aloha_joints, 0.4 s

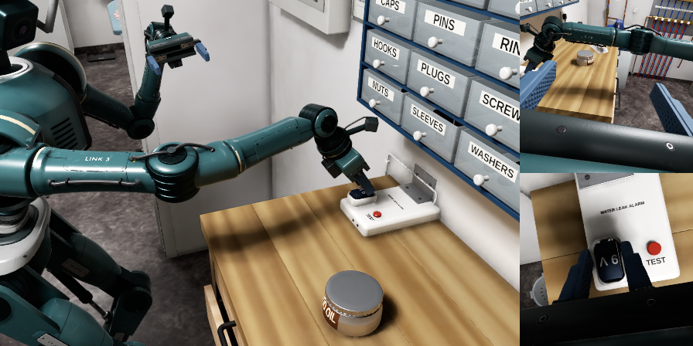R joints 86 14 -76 38 -113 62 17, 753 -170 976, 56 7 -83, 15 -99 2, 34. L joints 37 26 5 127 -81 79 -21, 388 111 1193, 24 -97 -9, -97 -23 -12, 110. Torso joints 371. Camera 392 -993 1545, 13 84 -52, 98 -17 -3
[0.638, 0.460, 0.080, 2.220, -1.411, 1.374, -0.367, 1.00, 1.496, 0.245, -1.328, 0.672, -1.973, 1.085, 0.296, 0.31, 0.371]

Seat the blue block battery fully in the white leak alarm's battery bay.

[0.636, 0.459, 0.081, 2.221, -1.411, 1.374, -0.369, 1.00, 1.498, 0.246, -1.328, 0.673, -1.973, 1.087, 0.295, 0.06, 0.372]
